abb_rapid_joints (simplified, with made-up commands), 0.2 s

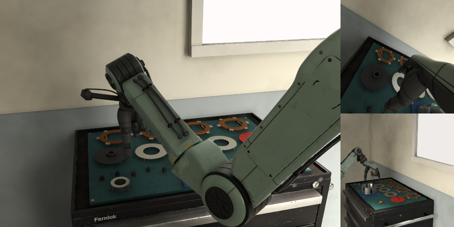R joints -23 24 100 -28 -97 40, 662 161 65, 0 0 -100, 89 -46 0, 69, tips 19 -4 149, 19 116 150, 8 52 90, -13 49 79. Torso joints 747. Base. Camera -142 362 476, 87 -34 -37, -37 -93 0
MoveAbsJ [-23.2,23.9,99.8,-27.8,-97.0,40.4], v10, fine, tool0;
g_MoveTo 68.8;
Set_thumb [19.3,-3.7,148.9];
Set_index [19.2,116.3,150.4];
Set_middle [8.0,52.2,89.7];
Set_ring [-13.1,48.5,79.4];
Set_torso [747.3];
Set_base [0.0,0.0,0.0];

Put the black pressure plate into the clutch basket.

MoveAbsJ [-24.9,26.1,94.3,-28.9,-94.2,43.1], v150, fine, tool0;
g_MoveTo 69.3;
Set_thumb [19.4,-4.0,148.9];
Set_index [19.3,116.3,150.4];
Set_middle [8.0,52.1,89.7];
Set_ring [-13.1,48.5,79.5];
